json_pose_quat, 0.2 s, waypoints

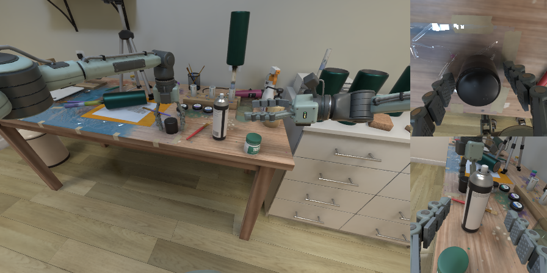R 598 -175 837, 48 84 -25, 87 -50 0, 80. L 705 104 718, 1 1 -100, 3 -100 -1, 72. Camera 155 -4 1068, 80 -4 -60, -5 -100 0
{"right": {"position": [0.598, -0.175, 0.837], "rotation": [0.306, -0.686, -0.396, -0.528], "gripper": 0.080}, "left": {"position": [0.705, 0.104, 0.718], "rotation": [0.004, -1.000, -0.014, -0.005], "gripper": 0.072}}

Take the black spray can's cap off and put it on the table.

{"right": {"position": [0.597, -0.175, 0.837], "rotation": [0.305, -0.687, -0.396, -0.527]}, "left": {"position": [0.705, 0.104, 0.726], "rotation": [0.004, -1.000, -0.013, -0.005]}}
